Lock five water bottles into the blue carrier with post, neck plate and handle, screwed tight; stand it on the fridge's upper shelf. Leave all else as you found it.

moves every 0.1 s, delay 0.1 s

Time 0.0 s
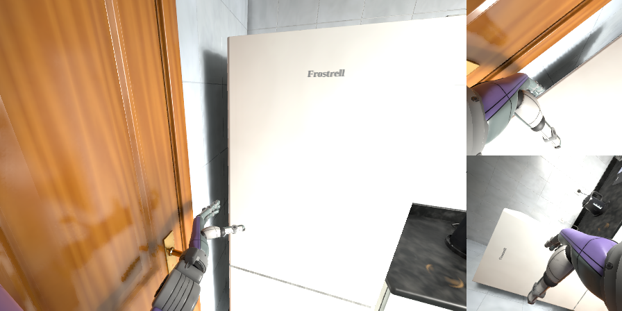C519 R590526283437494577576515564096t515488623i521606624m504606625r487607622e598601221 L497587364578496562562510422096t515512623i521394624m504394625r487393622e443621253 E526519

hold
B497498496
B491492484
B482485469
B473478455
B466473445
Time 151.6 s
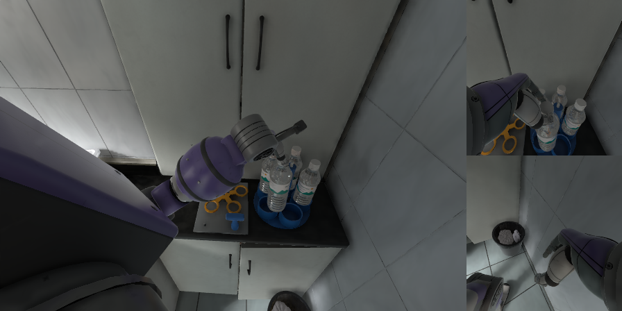C540 R565713214472596505579520558025t515519625i515575626m507544574r490540566e547601156 L541591351555583507513500401014t517473624i516434625m506455563r489457556e457595310 E540540

L529499492500507499500
L521501495500505499500
L515502496500504499500
L510502497
L506503498500502500500
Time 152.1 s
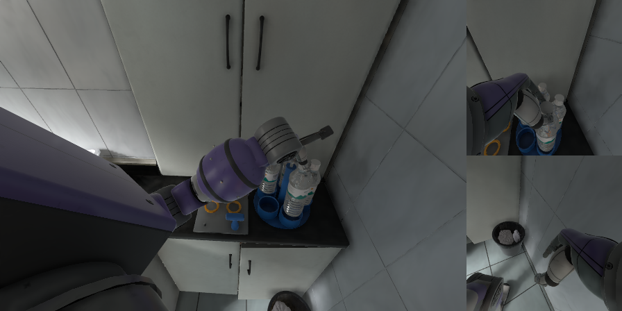C540 R564713214472596505579520558025t515519625i515575626m507544574r490540566e547601155 L552592348556583503504500400014t517473624i516434625m506455563r489457556e464595310 E540540

L503505499
L501507500
L499508500
L499508499t504466486
L499505499
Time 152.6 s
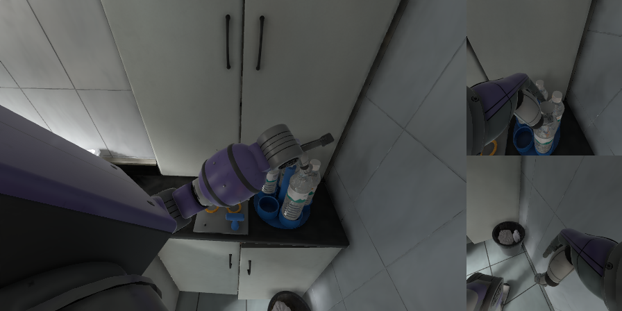C540 R564713214472596505579520558025t515519625i515575626m507544574r490540566e547601156 L553596348556583502503500400014t517473624i516434625m506455563r489457556e463596309 E540540

hold
hold
L500502500
hold
L500501500
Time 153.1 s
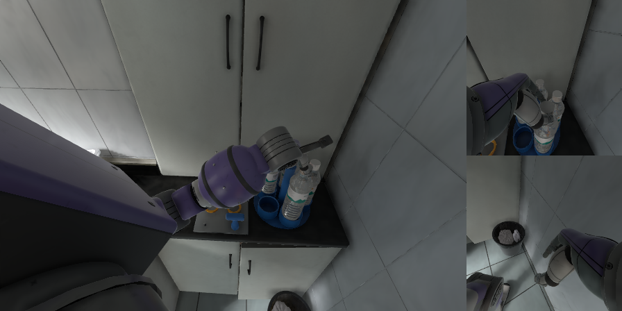C540 R564713214472596505579520558025t515519625i515575626m507544574r490540566e547601156 L553597348556583502503500400014t518473624i516434625m506455563r489457556e463597309 E540540

L499499500
L500498500
L500497500
L501496500
hold
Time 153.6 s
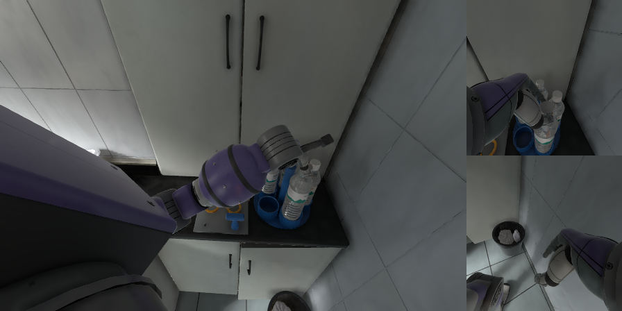C540 R564713214472596505579520558025t515519625i515575626m507544574r490540566e547601155 L553596348556583502503500400014t516473624i516434625m506455563r489457556e464596309 E540540

L501496500
L501497500
hold
L501498500
hold
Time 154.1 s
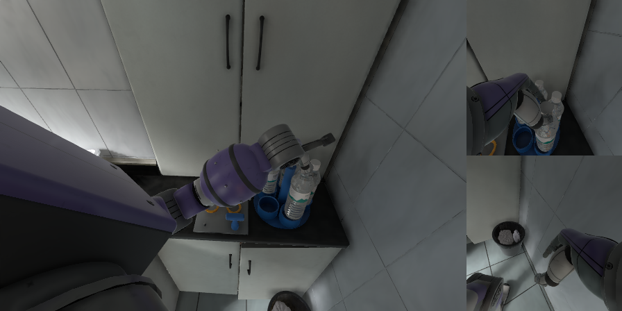C540 R564713214472596505579520558025t515519625i515575626m507544574r490540566e547601155 L554596348556583502503500400014t516473624i516434625m506455563r489457556e464596309 E540540

hold
hold
L500499499
L500500499
hold
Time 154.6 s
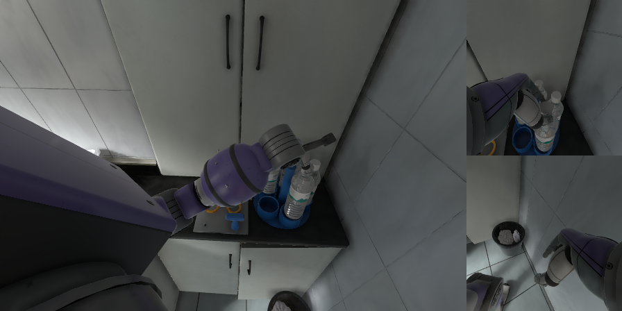C540 R564713214472596505579520558025t515519625i515575626m507544574r490540566e547601155 L554596348556583502503500400014t516473624i516434625m506455563r489457556e464596309 E540540

L499500500
hold
L499500500
hold
L500501500
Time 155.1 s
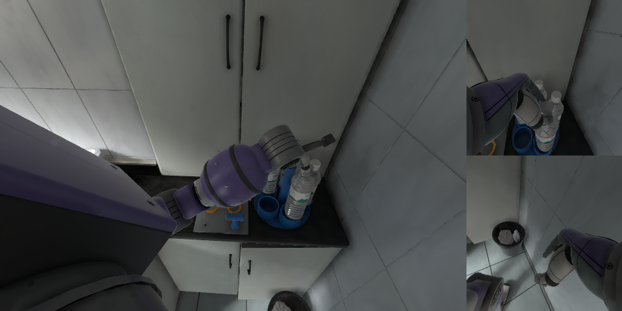C540 R564713214472596505579520558025t515519625i515575626m507544574r490540566e547601156 L554596348556583502503500400014t516473624i516434625m506455563r489457556e464596309 E540540

L500502500
L500503499
L500505499
L500506499
L500506500
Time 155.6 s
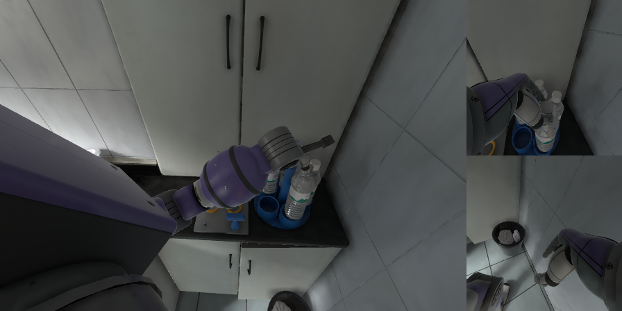C540 R565713214472596505579520558025t515519625i515575626m507544574r490540566e547601156 L554597348557582502503501400014t517473624i516434625m506455563r489457556e464597309 E540540

L501506500t502466486
hold
hold
L502504499
L502502499
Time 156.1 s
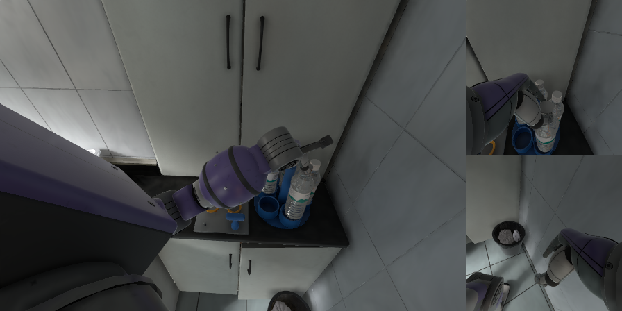C540 R564713214472596505579520558025t515519625i515575626m507544574r490540566e547601156 L554597349557582502503501400014t517473624i516434625m506455563r489457556e464597308 E540540

L501500499
L500499499
L500498499
L499498499
L498498499
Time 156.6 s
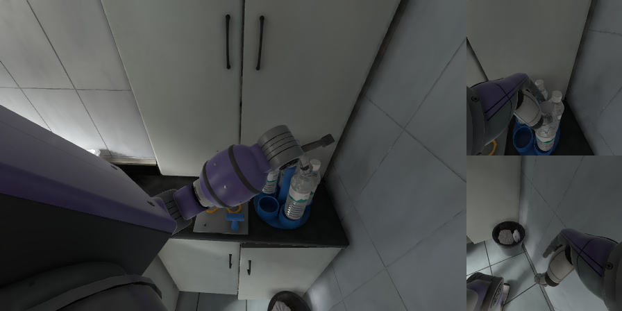C540 R564713214472596505579520558025t515519625i515575626m507544574r490540566e547601155 L553596348556583502503500400014t515473624i516434625m506455563r489457556e464597308 E540540

L497498499
L498498499
L498498499
L498498499
hold
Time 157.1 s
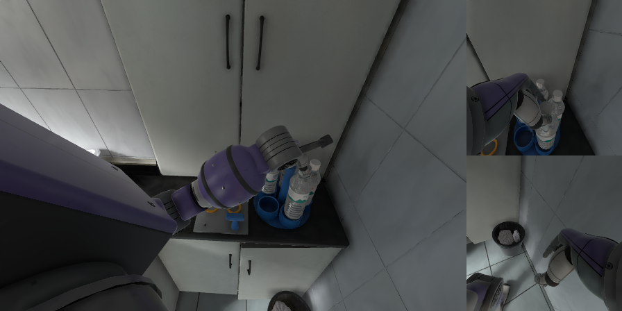C540 R564713214472596505579520558025t515519625i515575626m507544574r490540566e547601155 L552596347556583502503500400014t513473624i516434625m506455563r489457556e463597308 E540540

Lt507466486
L499499500
L499500500
hold
L500500500e498498502
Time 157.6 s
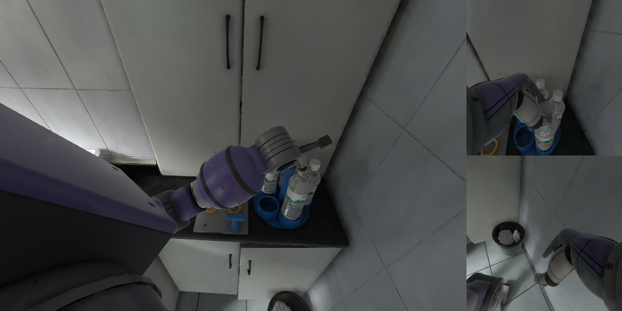C540 R564713214472596505579520558025t515519625i515575626m507544574r490540566e547601155 L552597347556583502503500400014t514473624i516434625m506455563r489457556e463597308 E540540

hold
L499500499
L499500499
L499500500
L500500500
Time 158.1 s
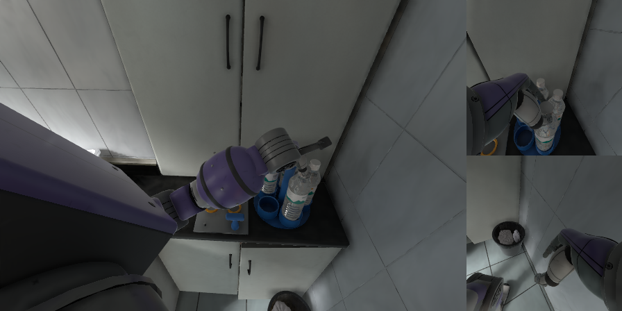C540 R565713214472596505579520558025t515519625i515575626m507544574r490540566e547601156 L552597347556583502503500400014t515473624i516434625m506455563r489457556e462597308 E540540

L499502500
L499502499
L499502500
L500502500
Lt507466486
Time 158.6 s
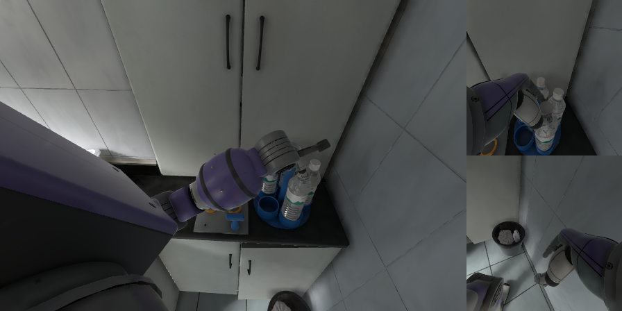C540 R565713214472596505579520558025t515519625i515575626m507544574r490540566e547601156 L552599347556583502503500400014t515473624i516434625m506455563r489457556e461597308 E540540

hold
hold
L500503499
L502508500
L502510500
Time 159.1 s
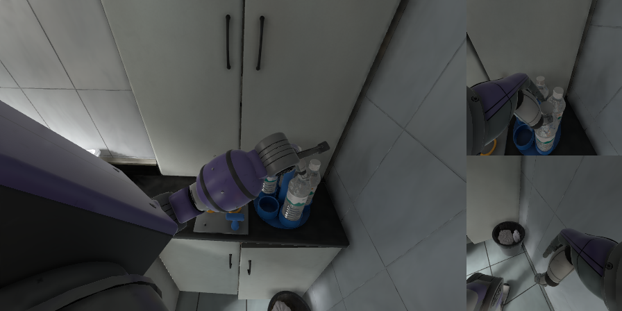C540 R565713214472596505579520558025t515519625i515575626m507544574r490540566e547601156 L553601347556583502503500400014t516473624i516434625m506455563r489457556e461597307 E540540

L502509501
L501508500
L500506500
L499504500
L500502500
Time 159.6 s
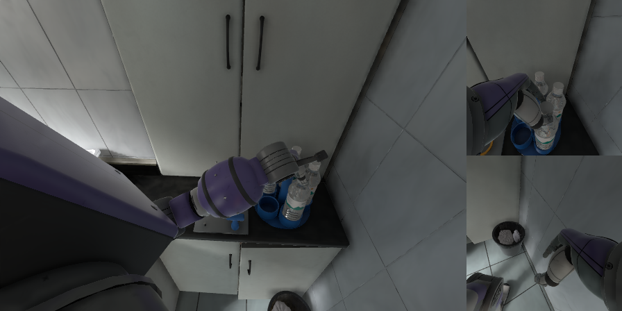C540 R565713214472596505579520558025t515519625i515575626m507544574r490540566e547601156 L553606348556583502503500400014t516473624i516434625m506455563r489457556e460599305 E540540

hold
hold
hold
L500501500t502482495i502518495
Lt499500500i500501500
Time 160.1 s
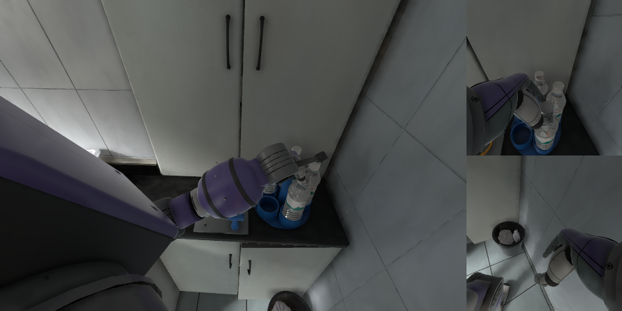C540 R565713214472596505579520558025t515519625i515575626m507544574r490540566e547601156 L554606348556583502503500400014t517473624i516434625m506455563r489457556e460599305 E540540

Lt500501500i500499500
Lt500501500i500499500
L499500500t500501500i500498500
Lt500502500i500497500
L500500500t500508500i500491500m500501504r500502504
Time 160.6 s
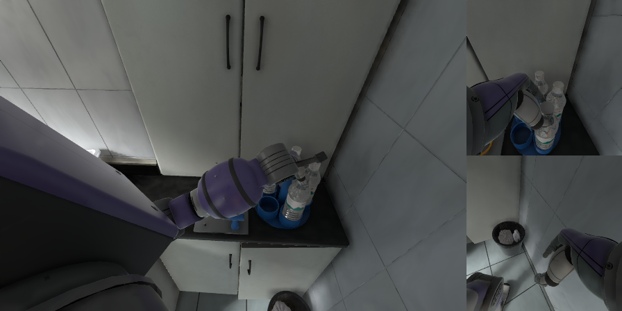C540 R564713214472596505579520558025t515519625i515575626m507544574r490540566e547601156 L553606348556583502503500400019t516477625i516431626m506455563r489457556e460599305 E540540

Lt499515499i500486500m500502507r500501505
Lt499511500i499489500m500502507r501501505
Lm500500506r501501505
Lt499500500m500500504r500501504
Lm500500503r500501504
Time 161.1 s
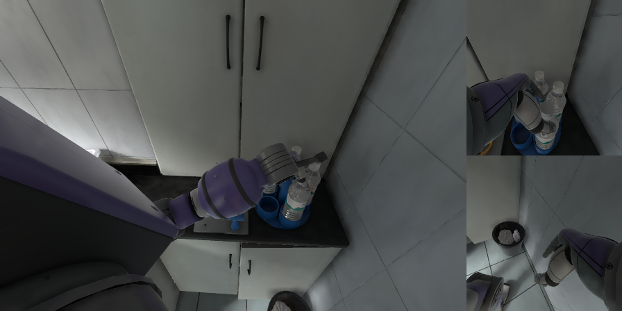C540 R564713214472596505579520558025t515519625i515575626m507544574r490540566e547601156 L553606348556583502503500400038t515490624i515418626m506456572r490459564e460599305 E540540

Lt500499500m500500502
hold
L500492501
L501479502
L496470503500498500500e507491513
L486468505500495500500e502490513
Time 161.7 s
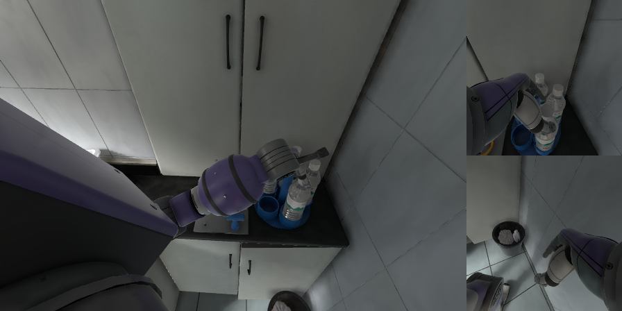C540 R565713214472596505579520558025t515519625i515575626m507544574r490540566e547601156 L554602348556583502503500400037t515489624i515418626m506457574r490460566e462598306 E540540

L472477506500492500500e490494507
L457489506500489500500e475498499
L450500509499487500500e467500493
L450502514500487500500e466499492
L448502517500487501500e463496492
